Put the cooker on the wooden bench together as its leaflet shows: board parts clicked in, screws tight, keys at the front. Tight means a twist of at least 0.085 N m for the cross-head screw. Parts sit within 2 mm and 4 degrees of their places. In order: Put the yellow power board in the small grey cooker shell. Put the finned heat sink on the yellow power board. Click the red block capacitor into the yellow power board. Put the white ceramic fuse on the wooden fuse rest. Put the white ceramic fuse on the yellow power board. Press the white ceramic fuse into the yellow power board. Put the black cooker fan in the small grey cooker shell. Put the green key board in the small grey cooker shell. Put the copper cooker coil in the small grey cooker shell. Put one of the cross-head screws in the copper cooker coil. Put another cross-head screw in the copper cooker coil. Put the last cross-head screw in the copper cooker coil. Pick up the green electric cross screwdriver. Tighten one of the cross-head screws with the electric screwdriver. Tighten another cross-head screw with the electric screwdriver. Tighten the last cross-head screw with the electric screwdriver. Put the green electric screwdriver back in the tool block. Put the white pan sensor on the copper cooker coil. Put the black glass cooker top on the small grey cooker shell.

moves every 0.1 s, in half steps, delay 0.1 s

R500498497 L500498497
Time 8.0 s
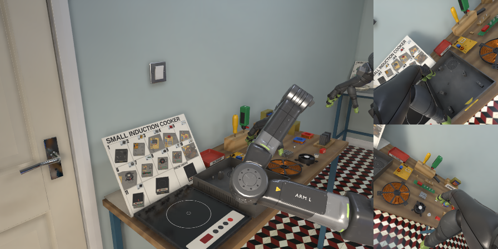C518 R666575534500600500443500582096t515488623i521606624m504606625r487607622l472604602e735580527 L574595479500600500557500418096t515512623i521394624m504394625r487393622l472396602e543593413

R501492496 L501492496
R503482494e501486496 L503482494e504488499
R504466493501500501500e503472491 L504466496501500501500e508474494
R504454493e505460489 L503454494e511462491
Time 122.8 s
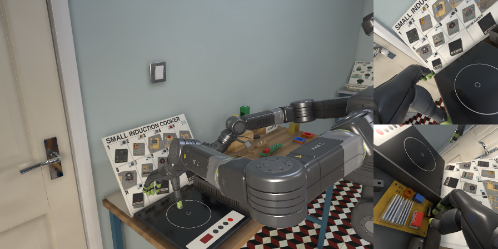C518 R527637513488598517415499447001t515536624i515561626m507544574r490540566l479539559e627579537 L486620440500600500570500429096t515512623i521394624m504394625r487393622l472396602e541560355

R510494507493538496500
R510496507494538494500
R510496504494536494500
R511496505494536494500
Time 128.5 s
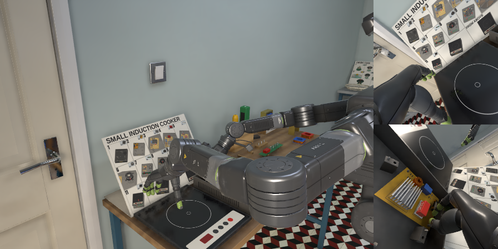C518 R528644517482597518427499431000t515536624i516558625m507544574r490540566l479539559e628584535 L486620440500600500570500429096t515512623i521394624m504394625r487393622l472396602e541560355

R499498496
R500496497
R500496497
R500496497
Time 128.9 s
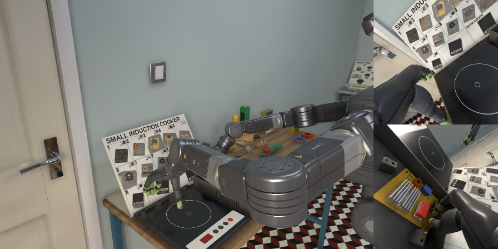C518 R527644517482597518427499431000t515536624i516556625m507544574r490540566l479539559e627584535 L486620440500600500570500429096t515512623i521394624m504394625r487393622l472396602e541560355

Ri500502501
hold
Ri499503501
Ri499504501
hold
Ri499505501
hold
R500498497i499506501
R499498496i499506502
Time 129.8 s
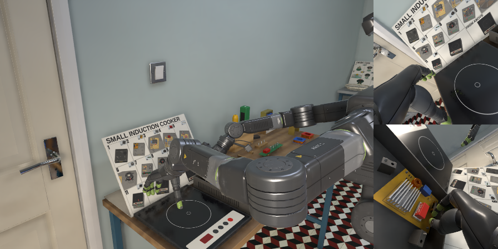C518 R527644516482597518427499431000t515536624i516555625m507544574r490540566l479539559e627584534 L486620440500600500570500429096t515512623i521394624m504394625r487393622l472396602e541560355

R499498496
R499498496i499508502
hold
Ri498509502
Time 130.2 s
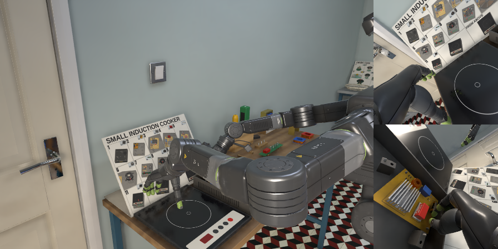C518 R526644516482597518427499431000t515536624i516555625m507544574r490540566l479539559e627584534 L486620440500600500570500429096t515512623i521394624m504394625r487393622l472396602e541560355

hold
Ri498510502
hold
Ri498510502
hold
Ri498510502
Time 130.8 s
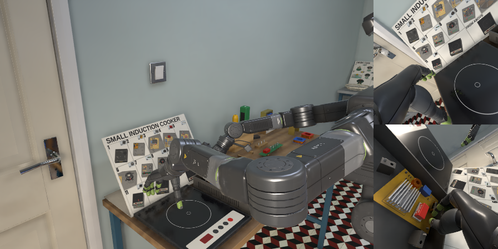C518 R526644516482597518427499431000t515536624i516556625m507544574r490540566l479539559e627584534 L486620440500600500570500429096t515512623i521394624m504394625r487393622l472396602e541560355

hold
Ri498510502
R504490501
R507482501i498510502
R499482496
R488488486
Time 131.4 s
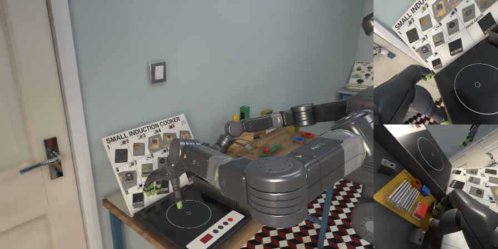C518 R527642516482597518427499431001t515536624i515562626m507544574r490540566l479539559e627583535 L486620440500600500570500429096t515512623i521394624m504394625r487393622l472396602e541560355

R483498481i499504501
R484504479i499506502
hold
R496504490
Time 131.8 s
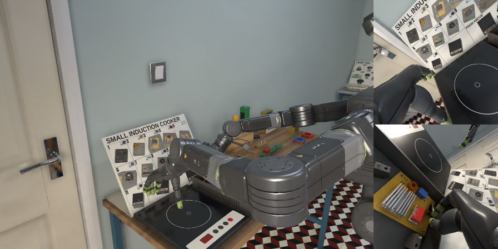C518 R524642514482597518427499431000t515536624i516554625m507544574r490540566l479539559e624583532 L486620440500600500570500429096t515512623i521394624m504394625r487393622l472396602e541560355

Ri498511502
Ri498511502
R501500496i498511502
Ri498511502
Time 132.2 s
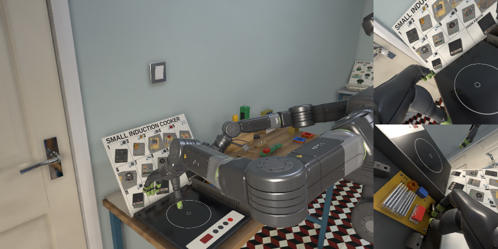C518 R523642513482597518427499431000t515536624i516556626m507544574r490540566l479539559e624583531 L486620440500600500570500429096t515512623i521394624m504394625r487393622l472396602e541560355

R501504496i498511502
R501506496
R501506496
R500506497
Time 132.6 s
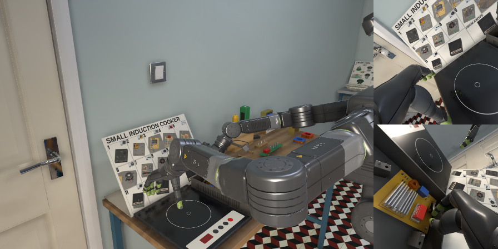C518 R523643513482597518427499431000t515536624i516558626m507544574r490540566l479539559e624583531 L486620440500600500570500429096t515512623i521394624m504394625r487393622l472396602e541560355

R500506497
R501504496i499509501
R501506496
Ri499509501e494496494
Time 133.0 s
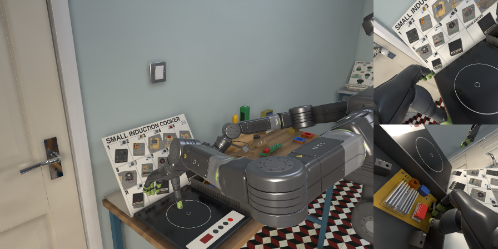C518 R523644513482597518427499431000t515536624i516558626m507544574r490540566l479539559e624584530 L486620440500600500570500429096t515512623i521394624m504394625r487393622l472396602e541560355

R503506497
hold
hold
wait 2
R501506496i498509503
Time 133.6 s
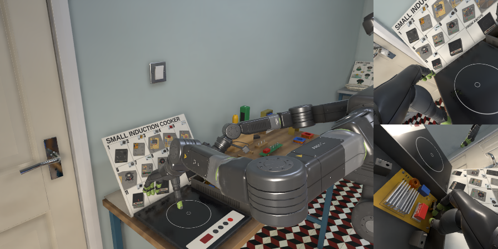C518 R523644513482597518427499431000t515536624i516558625m507544574r490540566l479539559e624583530 L486620440500600500570500429096t515512623i521394624m504394625r487393622l472396602e541560355

R501508496
R503510497
hold
hold
R501510499
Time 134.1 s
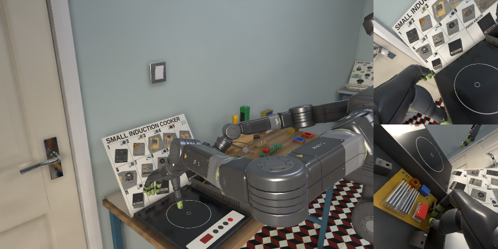C518 R523644513481597518427499431000t515536624i516556626m507544574r490540566l479539559e624583530 L486620440500600500570500429096t515512623i521394624m504394625r487393622l472396602e541560355

Ri498511502
Ri498512502
R501508496
Ri498513502
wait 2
R504502499i498514502
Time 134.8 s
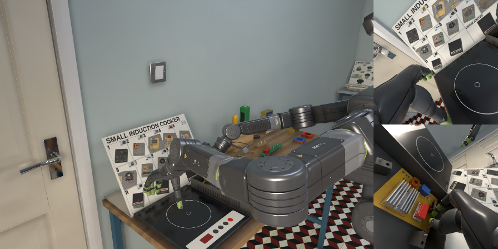C518 R523644513481597518427499431000t515536624i516556625m507544574r490540566l479539559e624583530 L486620440500600500570500429096t515512623i521394624m504394625r487393622l472396602e541560355

R507498501
R510494504
R510490504
R509486505i499508502
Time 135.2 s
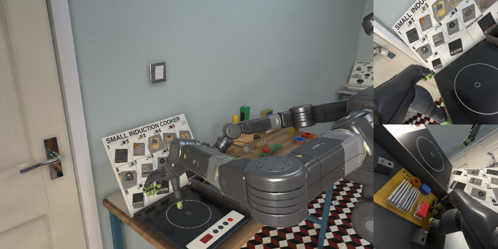C518 R525644514482597518427499431002t515536624i515564626m507544574r490540566l479539559e625583532 L486620440500600500570500429096t515512623i521394624m504394625r487393622l472396602e541560355

R509484505i499504501
R509482505i500501501
R507482504i501494499
R506484503i501491498
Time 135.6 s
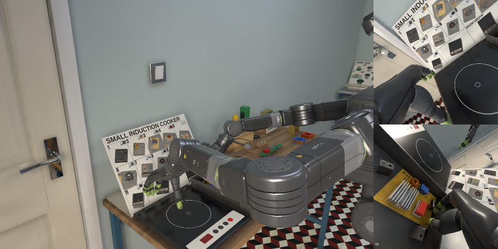C518 R526641515482597518427499431004t515536624i514568628m507544574r490540566l479539559e626582534 L486620440500600500570500429096t515512623i521394624m504394625r487393622l472396602e541560355

R503486500i501491498
hold
hold
hold
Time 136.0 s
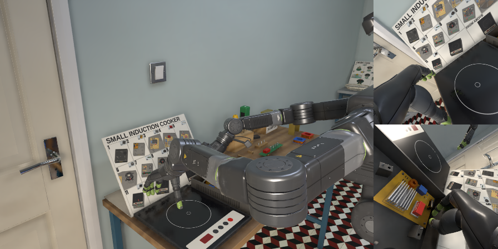C518 R526639515482597518427499431000t515536624i516558626m507544574r490540566l479539559e626581535 L486620440500600500570500429096t515512623i521394624m504394625r487393622l472396602e541560355

R494496489
R485496478
R480496472
R483498478
R490498485
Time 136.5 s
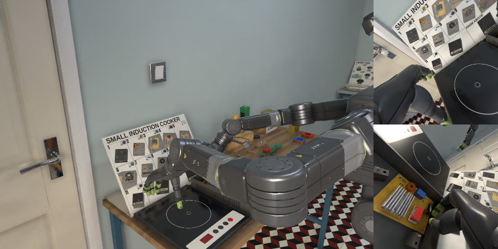C518 R522639511482597518427499431000t515536624i516558626m507544574r490540566l479539559e623581530 L486620440500600500570500429096t515512623i521394624m504394625r487393622l472396602e541560355

R496500493
R500502497
R501506499
R503506500
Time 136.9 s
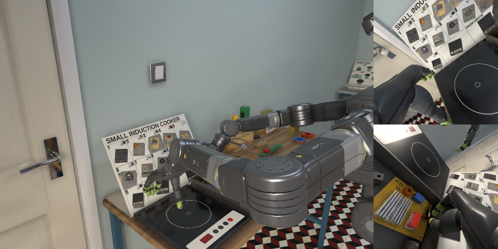C518 R521639510482597518427499431000t515536624i516558626m507544574r490540566l479539559e622581529 L486620440500600500570500429096t515512623i521394624m504394625r487393622l472396602e541560355

R503506500
R503504500
R503504500
R501504499
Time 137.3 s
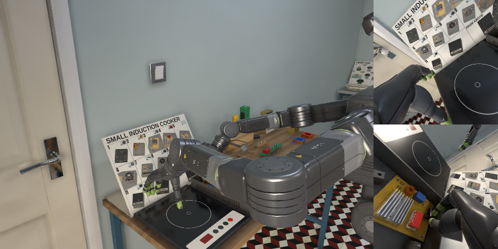C518 R521641510482597518427499431000t515536624i516558626m507544574r490540566l479539559e622582528 L486620440500600500570500429096t515512623i521394624m504394625r487393622l472396602e541560355

R503504497
R503504497
R503506500
R503506500
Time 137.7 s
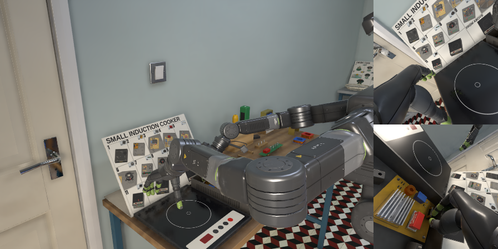C518 R521642509482597518427499431000t515536624i516557625m507544574r490540566l479539559e621583527 L486620440500600500570500429096t515512623i521394624m504394625r487393622l472396602e541560355

R503506500
hold
hold
Ri500502501
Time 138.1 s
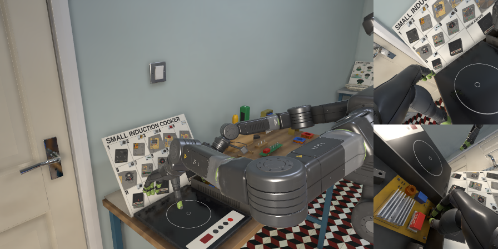C518 R521643509482597517427499431000t515536624i516556625m507544574r490540566l479539559e621583527 L486620440500600500570500429096t515512623i521394624m504394625r487393622l472396602e541560355

hold
Ri499503501
hold
hold
R503488503i499504501
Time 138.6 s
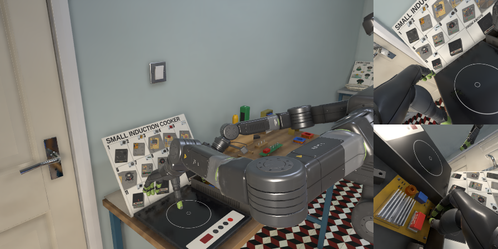C518 R521643509482597517427499431000t515536624i516556625m507544574r490540566l479539559e621583527 L486620440500600500570500429096t515512623i521394624m504394625r487393622l472396602e541560355

R504470501
R506452500i500501500e499468518
R508444494i500499499
R511448494i500498499
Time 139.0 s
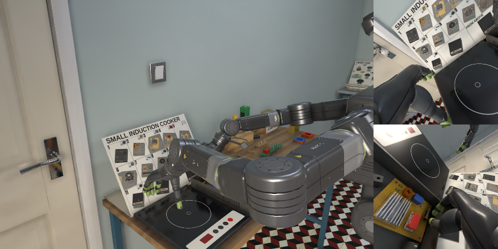C518 R521635509482597518427499431000t515536624i516558626m507544574r490540566l479539559e622578531 L486620440500600500570500429096t515512623i521394624m504394625r487393622l472396602e541560355

R513458490
R510476493
hold
hold
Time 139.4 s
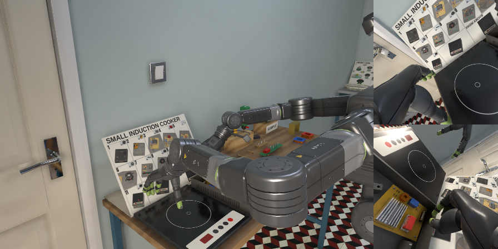C518 R523630508482597518427499431000t515536624i516557625m507544574r490540566l479539559e623575533 L486620440500600500570500429096t515512623i521394624m504394625r487393622l472396602e541560355

R503498500
Ri500501500
Rt500495501i500507502m499500503
Rt500481503i500518503m499503520
Rt500466502i502534502m498522543
Rt501463499i506539498m500555546
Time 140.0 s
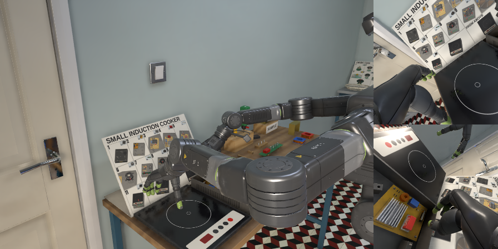C518 R523630508482597518427499431016t515525627i516569628m506544587r490540566l479539559e623575533 L486620440500600500570500429096t515512623i521394624m504394625r487393622l472396602e541560355

Rt501472497m501553530
Rt500482496i506515496m502536508
Rm501517499
Rm500509499
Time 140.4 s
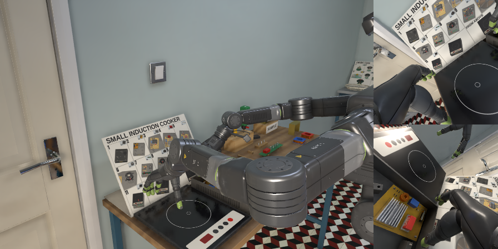C518 R523630508482597518427499431095t515491624i523603625m506599626r490540566l479539559e623575533 L486620440500600500570500429096t515512623i521394624m504394625r487393622l472396602e541560355

hold
Rm500502500
hold
R507488501
R514470505500504500500
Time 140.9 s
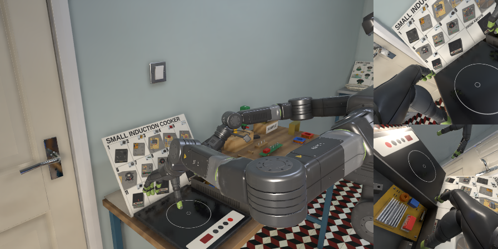C518 R523630508482597518427499431096t515488623i523601626m506606625r490540566l479539559e623575533 L486620440500600500570500429096t515512623i521394624m504394625r487393622l472396602e541560355

R534464516500512500500
R567478531497524500500
R594496541494532500500t500501500i500504499m500499500
R604502545492534500500
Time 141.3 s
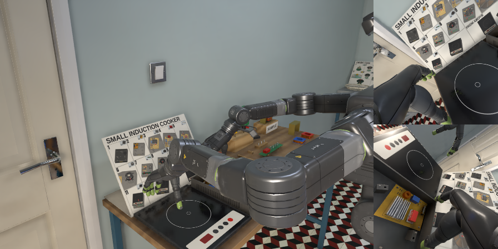C518 R532625512484597519420498440096t515488623i523601626m506606625r490540566l479539559e629572541 L486620440500600500570500429096t515512623i521394624m504394625r487393622l472396602e541560355

R604502545492536500500i500503499e592494563
R603502543493536499500
R603502543493536499500m500499500
R601500545493536499500i500501500
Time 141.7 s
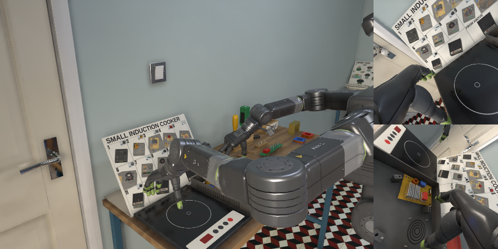C518 R555626523488598517406495465096t515489623i523603625m506605625r490540566l479539559e654572558 L486620440500600500570500429096t515512623i521394624m504394625r487393622l472396602e541560355

R603502546493536499500t500501501m500499500
R603502546493536499500
R604504545493534499500i500499500m500499500e599502515
R604502545493534499500e599498509
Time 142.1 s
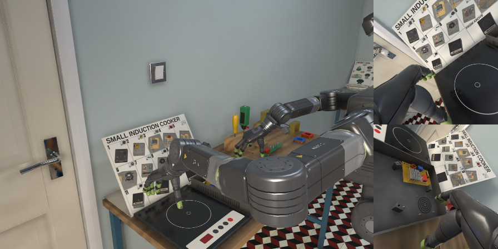C518 R576627532492599514401494490096t515490624i523604625m506604625r490540566l479539559e675574563 L486620440500600500570500429096t515512623i521394624m504394625r487393622l472396602e541560355

R601502545493536499500t500501500m500499500e599496504
R601504545493536499500e598498497
R601502545494534500500m500499500e600492491
R603504546493536499500
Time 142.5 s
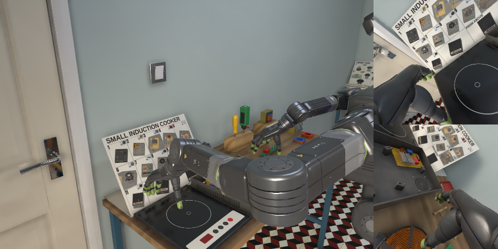C518 R595628541495599511401494513096t515491624i523603625m506604625r490540566l479539559e691574563 L486620440500600500570500429096t515512623i521394624m504394625r487393622l472396602e541560355

R601502545493536499500i500499500m500499500
R604504547493536499500
R603504546496534499500t500501500m500499500
R603504546494534500500
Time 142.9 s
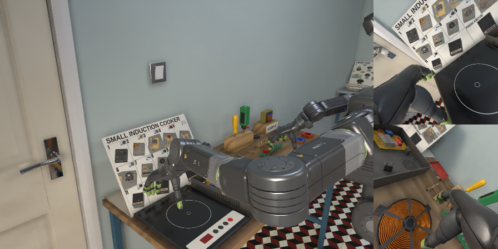C518 R615628550498600507407495537096t515491624i523602625m506603625r490540566l479539559e712571559 L486620440500600500570500429096t515512623i521394624m504394625r487393622l472396602e541560355

R601502545493534499500i500499500m500499500
R603502546493536499500
R600504546493536499500t500501500m500499500
R600506546494534500500
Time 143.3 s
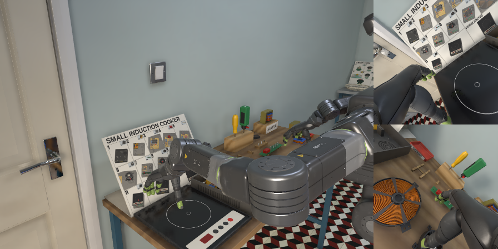C518 R639629561500600503422498562094t515492624i523601625m506602625r490540566l479539559e735562548 L486620440500600500570500429096t515512623i521394624m504394625r487393622l472396602e541560355

R583514538494528500500
R551532524496518499500
R520536511499508499500
R504524504
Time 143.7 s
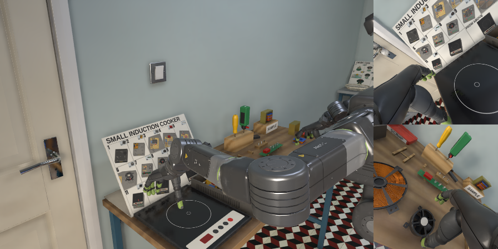C518 R651634566500600500431500572093t515493624i523601625m506601625r490540566l479539559e742559543 L487620440500600500570500429096t515512623i521394624m504394625r487393622l472396602e541560355

hold
hold
hold
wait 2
R497500503
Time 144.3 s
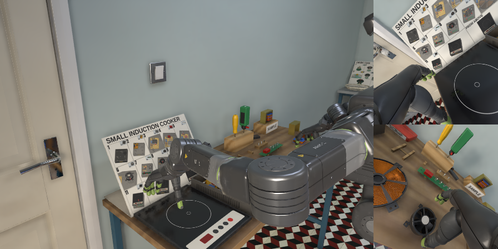C518 R651635566500600500431500573093t515493624i523601625m506601625r490540566l479539559e742559543 L486620440500600500570500429096t515512623i521394624m504394625r487393622l472396602e541560355

hold
hold
hold
R500516500
